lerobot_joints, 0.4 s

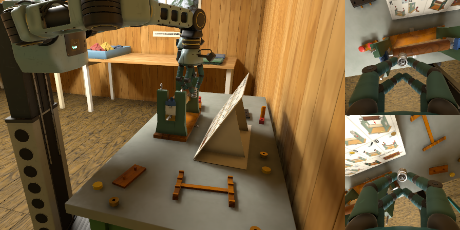R joints 101 27 -102 76 -79 85 -4, 549 -127 270, 0 0 -100, -62 -79 0, 14, tips 18 -16 131, 19 15 131, -19 6 128, -19 -7 127. L joints 102 44 -100 83 -82 89 -78, 540 241 286, 0 0 -100, -44 -90 0, 14, tips 18 15 131, 19 -16 131, -19 -6 128, -19 7 128. Torso joints 760. Base. Camera 509 -953 481, -2 93 -36, 100 3 1
{"right_j1.pos": 100.8, "right_j2.pos": 26.8, "right_j3.pos": -102.5, "right_j4.pos": 76.4, "right_j5.pos": -78.7, "right_j6.pos": 84.8, "right_j7.pos": -4.0, "right_grip.pos": 13, "right_thumb_x.pos": 18.3, "right_thumb_y.pos": -15.7, "right_thumb_z.pos": 130.6, "right_index_x.pos": 18.6, "right_index_y.pos": 14.8, "right_index_z.pos": 130.6, "right_middle_x.pos": -18.6, "right_middle_y.pos": 6.1, "right_middle_z.pos": 127.6, "right_ring_x.pos": -18.6, "right_ring_y.pos": -6.8, "right_ring_z.pos": 127.4, "left_j1.pos": 101.6, "left_j2.pos": 44.3, "left_j3.pos": -100.0, "left_j4.pos": 83.3, "left_j5.pos": -81.7, "left_j6.pos": 89.0, "left_j7.pos": -77.7, "left_grip.pos": 13, "left_thumb_x.pos": 18.4, "left_thumb_y.pos": 14.8, "left_thumb_z.pos": 130.5, "left_index_x.pos": 18.6, "left_index_y.pos": -15.7, "left_index_z.pos": 130.9, "left_middle_x.pos": -18.6, "left_middle_y.pos": -6.1, "left_middle_z.pos": 128.1, "left_ring_x.pos": -18.6, "left_ring_y.pos": 6.5, "left_ring_z.pos": 127.9, "t1.pos": 759.7, "forward.pos": 0.0, "left.pos": 0.0, "turn_left.pos": 0.0}

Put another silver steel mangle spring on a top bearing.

{"right_j1.pos": 101.7, "right_j2.pos": 24.4, "right_j3.pos": -101.5, "right_j4.pos": 78.7, "right_j5.pos": -78.2, "right_j6.pos": 85.5, "right_j7.pos": -2.2, "right_grip.pos": 0, "right_thumb_x.pos": 18.3, "right_thumb_y.pos": -7.5, "right_thumb_z.pos": 127.1, "right_index_x.pos": 18.6, "right_index_y.pos": 0.2, "right_index_z.pos": 124.6, "right_middle_x.pos": -18.6, "right_middle_y.pos": 2.9, "right_middle_z.pos": 125.5, "right_ring_x.pos": -18.6, "right_ring_y.pos": -3.5, "right_ring_z.pos": 125.4, "left_j1.pos": 102.5, "left_j2.pos": 47.0, "left_j3.pos": -99.8, "left_j4.pos": 82.9, "left_j5.pos": -81.6, "left_j6.pos": 90.3, "left_j7.pos": -78.2, "left_grip.pos": 0, "left_thumb_x.pos": 18.4, "left_thumb_y.pos": 5.5, "left_thumb_z.pos": 127.4, "left_index_x.pos": 18.6, "left_index_y.pos": -0.9, "left_index_z.pos": 125.2, "left_middle_x.pos": -18.6, "left_middle_y.pos": -1.0, "left_middle_z.pos": 125.7, "left_ring_x.pos": -18.6, "left_ring_y.pos": 1.8, "left_ring_z.pos": 125.9, "t1.pos": 759.7, "forward.pos": 0.0, "left.pos": 0.0, "turn_left.pos": 0.0}
